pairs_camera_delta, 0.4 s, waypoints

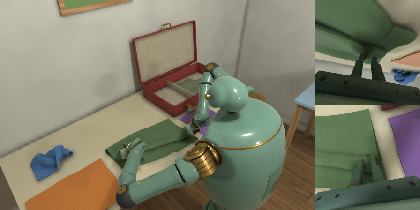R 175 165 1472, -34 44 83, 75 -40 52, 20. L -190 268 1358, -45 28 85, -75 40 -53, 20. Base. Camera 1037, -4 -82 -57

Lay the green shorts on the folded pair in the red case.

R: position x=+11 y=-35 z=-43 rotation rx=-6.1 ry=+3.0 rz=-4.5 grip=+20 | L: position x=+11 y=-22 z=-43 rotation rx=-2.4 ry=+1.0 rz=-1.3 grip=+20 | base forward=+0 left=+0 turn_left=+0.0
